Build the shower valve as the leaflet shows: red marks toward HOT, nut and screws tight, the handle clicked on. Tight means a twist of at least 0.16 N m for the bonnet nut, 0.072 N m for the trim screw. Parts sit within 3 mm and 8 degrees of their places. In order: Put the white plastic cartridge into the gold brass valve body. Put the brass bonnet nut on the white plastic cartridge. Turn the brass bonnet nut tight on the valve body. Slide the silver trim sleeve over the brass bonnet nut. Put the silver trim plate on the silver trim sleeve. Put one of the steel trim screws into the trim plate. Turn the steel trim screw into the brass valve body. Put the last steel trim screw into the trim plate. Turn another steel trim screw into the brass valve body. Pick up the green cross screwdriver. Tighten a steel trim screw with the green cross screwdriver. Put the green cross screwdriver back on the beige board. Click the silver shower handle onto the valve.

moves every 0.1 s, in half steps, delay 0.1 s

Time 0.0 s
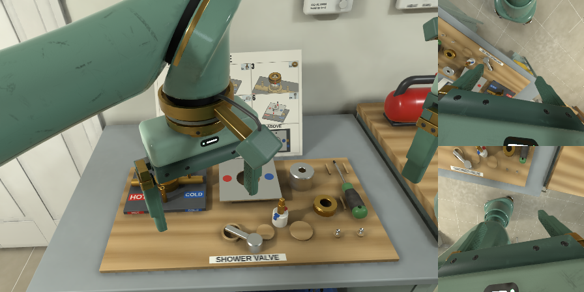C538 R566566325500600500590500543110e630546330 L490571314500600500410500457110e438531267

hold
B501501499
B503505496
L498500499 B506510492
B509516488
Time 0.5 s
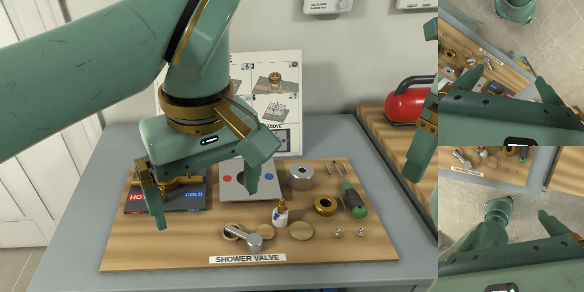C538 R566566325500600500591500542110e629546329 L490571315500600500410500457110e437531268

B513521485
R498498499 B516525481
R498498499 B518529478
B521533474
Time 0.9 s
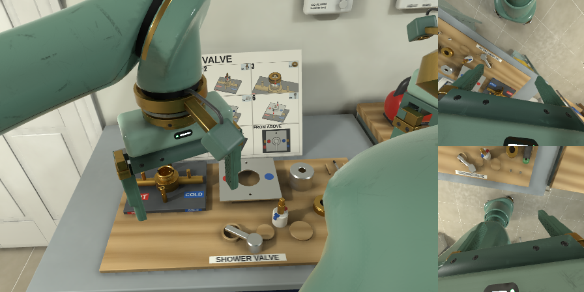C538 R561566325500600500592500539110e624546327 L484572318500600500408500461110e429531274

B524536472
B526540469
L499500502 B527542468
B528543467
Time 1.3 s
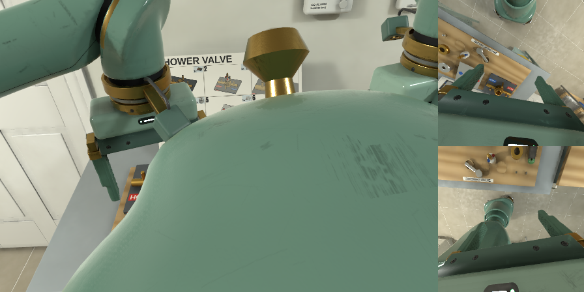C538 R551566326500600500595500531110e614546322 L474572325500600500405500469110e416531285

B528544466
B529545464
B529545465
B529545466
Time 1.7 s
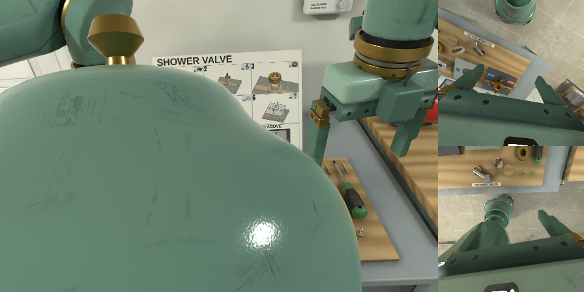C538 R538566328500600500598500520110e602546318 L461571336500600500402500479110e401531301

B528543467
B527541468
B524537471
B522535473
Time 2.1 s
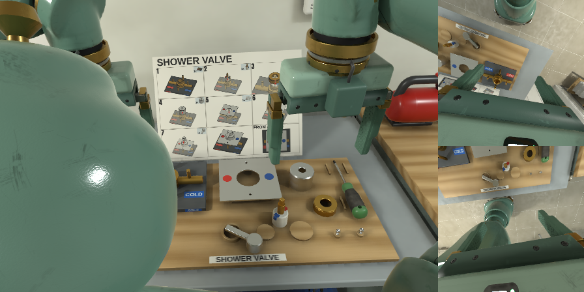C538 R528566331500600500599500512110e589546315 L452572345500600500401500488110e387531317

B520532476
B517527479
B514523482
B511518486
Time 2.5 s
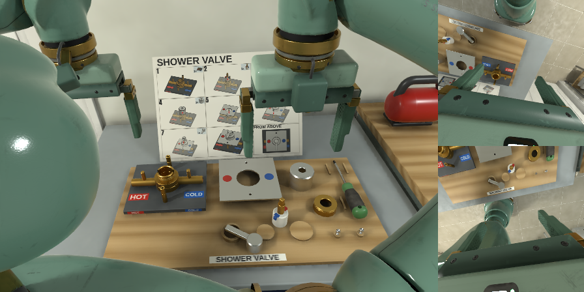C538 R519566334500600500600500504110e580546313 L444572354500600500400500496110e379531330

B508513490
B505508494
hold
hold
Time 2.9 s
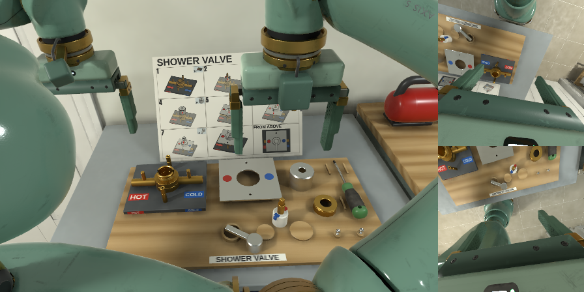C538 R516566335500600500600500501110e576546312 L442572357500600500400500498110e375531336

hold
hold
hold
hold
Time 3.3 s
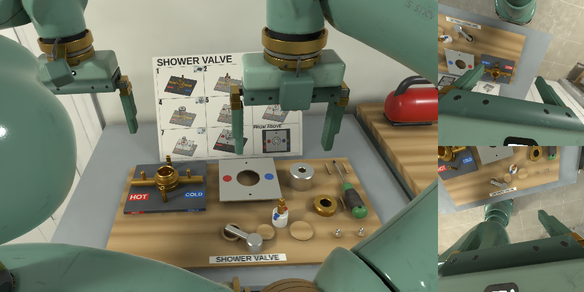C538 R516566335500600500600500501110e576546312 L442572357500600500400500498110e375531336

hold
R497500498499502502500
R495502496498502503500
R492506494495504506500e503506500
R490506493494506508500e504506498
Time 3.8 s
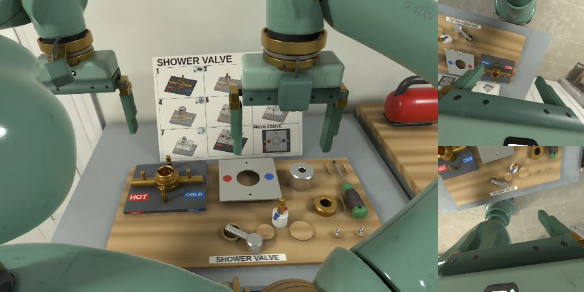C538 R516566335498600499600502500110e576546313 L443572357500600500400500498110e375531336

R486508492491508508500e504504498
R483508490489510512500e504506498
R480508487488512513500e506510499
R476508485485514516500e506512499
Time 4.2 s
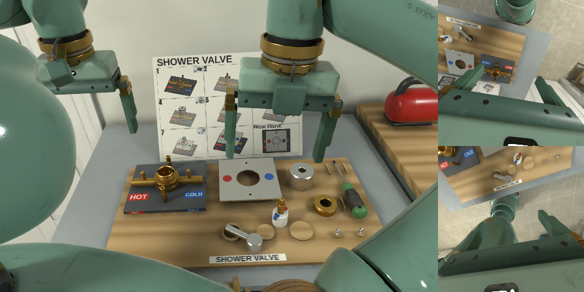C538 R513568333492599493600508494110e576547313 L443571357500600500400500498110e375531336

R470506483483516520500e506514499
R464504478479518521500e506514499
R458500476475522523500e506514499
R453494472468526526500e507514498
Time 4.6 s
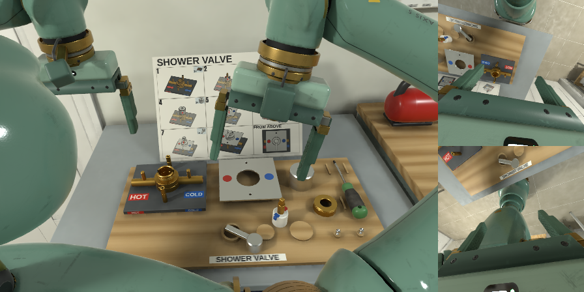C538 R507569330478596483597519482110e578550313 L443572357500600500400500498110e375531336

R450488470463530529500e508522499
R447480470457534530500e512522494
R445468471450538530500e512518491
R443454472440542530500
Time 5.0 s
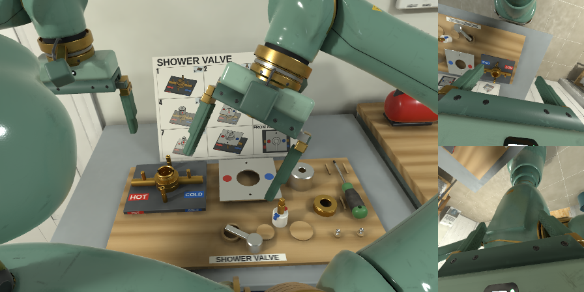C538 R495566323452580464583528452110e579553312 L443571357500600500400500498110e375531336

R444442478430544530500
R447430487423546529500
R451418498414546528500
R458408513402546526500
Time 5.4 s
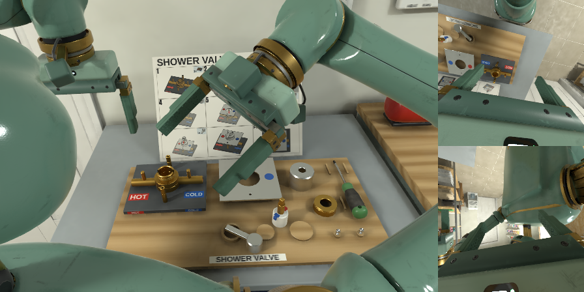C538 R484554320425546452558508419110e581558311 L443572357500600500400500498110e375531336

R466404535392544523500
R479404557382540523500
R492410577373536522500
R505422596367532522500
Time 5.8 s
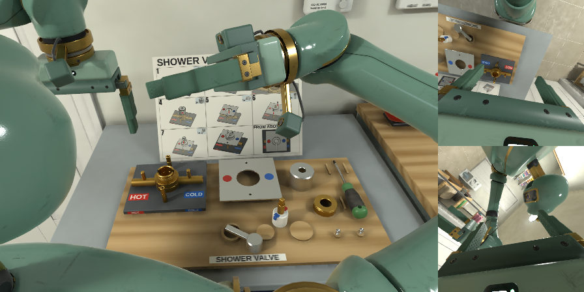C538 R478534328408496461536448423110e583562310 L443572357500600500400500498110e375531336

R516440618360528522500
R527466633355522526500
R538496642351518528500
R546530645346514531500
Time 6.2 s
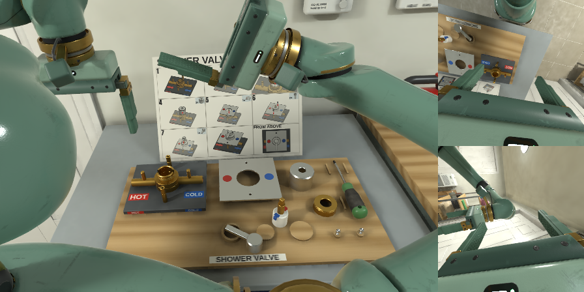C538 R481524349407463496537409484110e585566307 L443571357500600500400500498110e375531336

R548562635348512535500
R550594626348512538500
R549622607353516534500
R544644584362518526500
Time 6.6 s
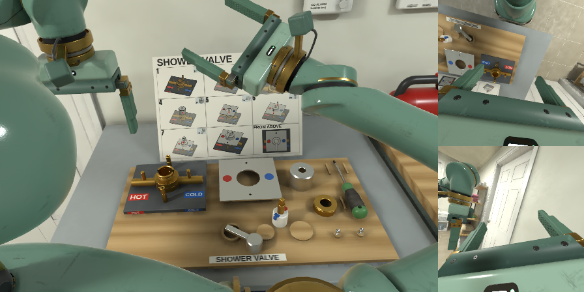C538 R491538381420470551560463572110e586570304 L443572357500600500400500498110e375531336

R536656555378520513500
R528648526402520493500
R520636503424514475500
R515620486444502458500e495502516
